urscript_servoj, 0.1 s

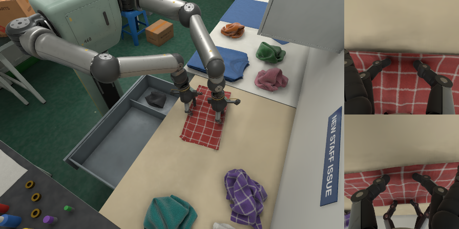R joints 84 -12 -108 64 -61 -13 55, 569 167 799, 29 13 -95, -38 93 2, 45, tips 0 -33 145, 23 103 129, 0 29 146, -23 103 129. L joints 87 18 -111 53 -65 -3 -120, 713 223 799, 21 12 -97, 37 -93 -4, 45, tips 0 33 145, 23 -101 131, 0 -30 147, -23 -103 129. Torso joints 708. Base. Camera 925 -336 1592, -42 41 -81, 74 67 -4
servoj([1.4718, -0.2104, -1.8821, 1.1229, -1.0645, -0.2259, 0.9519]) # right
rq_move(164) # right
set_thumb([0.000, -0.033, 0.145]) # right
set_index([0.023, 0.103, 0.129]) # right
set_middle([0.000, 0.029, 0.146]) # right
set_ring([-0.023, 0.103, 0.129]) # right
servoj([1.5111, 0.3070, -1.9342, 0.9314, -1.1314, -0.0575, -2.0963]) # left
rq_move(164) # left
set_thumb([0.000, 0.033, 0.145]) # left
set_index([0.023, -0.101, 0.131]) # left
set_middle([0.000, -0.030, 0.147]) # left
set_ring([-0.023, -0.103, 0.129]) # left
set_torso([0.708])
set_base([0.000, 0.000, 0.0000])

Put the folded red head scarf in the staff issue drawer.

servoj([1.4634, -0.2146, -1.8812, 1.1122, -1.0581, -0.2192, 0.9489]) # right
rq_move(148) # right
set_thumb([0.000, -0.038, 0.145]) # right
set_middle([0.000, 0.033, 0.147]) # right
servoj([1.5053, 0.3040, -1.9401, 0.9242, -1.1346, -0.0551, -2.1001]) # left
rq_move(142) # left
set_thumb([0.000, 0.041, 0.146]) # left
set_index([0.023, -0.103, 0.129]) # left
set_middle([0.000, -0.033, 0.147]) # left
set_base([0.000, 0.000, 0.0003])
